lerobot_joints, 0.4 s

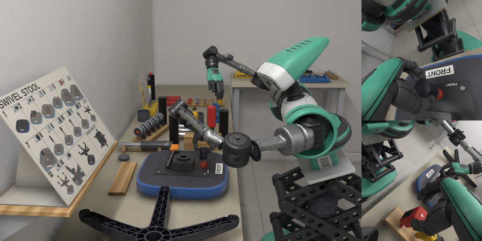R joints 130 74 -82 96 137 -107 -66, 441 -305 278, -1 -2 -100, -26 97 -2, 41, tips 15 19 125, 24 74 125, 6 75 126, -10 40 66, -22 39 60. L joints 104 30 -72 83 122 -108 -96, 496 77 143, 1 -6 -100, 92 38 -1, 38, tips 22 -22 124, 23 -74 124, 6 -75 125, -10 -40 63, -21 -39 56. Torso joints 96. Base. Camera 431 1555 777, 10 -94 -32, -99 -10 -2
{"right_j1.pos": 130.5, "right_j2.pos": 73.8, "right_j3.pos": -81.8, "right_j4.pos": 96.0, "right_j5.pos": 136.6, "right_j6.pos": -106.6, "right_j7.pos": -65.6, "right_grip.pos": 42, "right_thumb_x.pos": 14.8, "right_thumb_y.pos": 18.9, "right_thumb_z.pos": 124.6, "right_index_x.pos": 23.8, "right_index_y.pos": 74.2, "right_index_z.pos": 125.2, "right_middle_x.pos": 6.0, "right_middle_y.pos": 74.8, "right_middle_z.pos": 125.7, "right_ring_x.pos": -10.0, "right_ring_y.pos": 39.8, "right_ring_z.pos": 65.8, "right_little_x.pos": -21.6, "right_little_y.pos": 38.7, "right_little_z.pos": 60.0, "left_j1.pos": 104.2, "left_j2.pos": 30.5, "left_j3.pos": -72.3, "left_j4.pos": 83.2, "left_j5.pos": 122.3, "left_j6.pos": -108.3, "left_j7.pos": -96.0, "left_grip.pos": 39, "left_thumb_x.pos": 22.4, "left_thumb_y.pos": -21.7, "left_thumb_z.pos": 124.1, "left_index_x.pos": 23.3, "left_index_y.pos": -73.8, "left_index_z.pos": 124.4, "left_middle_x.pos": 5.7, "left_middle_y.pos": -74.7, "left_middle_z.pos": 124.8, "left_ring_x.pos": -9.7, "left_ring_y.pos": -40.2, "left_ring_z.pos": 62.7, "left_little_x.pos": -20.9, "left_little_y.pos": -39.3, "left_little_z.pos": 56.3, "t1.pos": 95.7, "forward.pos": 0.0, "left.pos": 0.0, "turn_left.pos": 0.0}

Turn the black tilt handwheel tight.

{"right_j1.pos": 130.5, "right_j2.pos": 73.9, "right_j3.pos": -81.8, "right_j4.pos": 96.1, "right_j5.pos": 136.7, "right_j6.pos": -106.6, "right_j7.pos": -65.6, "right_grip.pos": 42, "right_thumb_x.pos": 14.9, "right_thumb_y.pos": 18.7, "right_thumb_z.pos": 124.6, "right_index_x.pos": 23.8, "right_index_y.pos": 74.0, "right_index_z.pos": 125.2, "right_middle_x.pos": 5.9, "right_middle_y.pos": 74.8, "right_middle_z.pos": 125.6, "right_ring_x.pos": -10.1, "right_ring_y.pos": 40.3, "right_ring_z.pos": 65.9, "right_little_x.pos": -21.3, "right_little_y.pos": 38.6, "right_little_z.pos": 60.0, "left_j1.pos": 104.7, "left_j2.pos": 26.1, "left_j3.pos": -72.6, "left_j4.pos": 80.4, "left_j5.pos": 120.0, "left_j6.pos": -115.9, "left_j7.pos": -106.9, "left_grip.pos": 23, "left_thumb_x.pos": 13.3, "left_thumb_y.pos": -49.6, "left_thumb_z.pos": 116.1, "left_index_x.pos": 22.6, "left_index_y.pos": -63.9, "left_index_z.pos": 122.5, "left_middle_x.pos": 6.3, "left_middle_y.pos": -62.4, "left_middle_z.pos": 121.2, "left_ring_x.pos": -9.7, "left_ring_y.pos": -40.2, "left_ring_z.pos": 58.7, "left_little_x.pos": -20.6, "left_little_y.pos": -39.8, "left_little_z.pos": 52.9, "t1.pos": 95.7, "forward.pos": -0.1, "left.pos": -0.1, "turn_left.pos": 0.0}
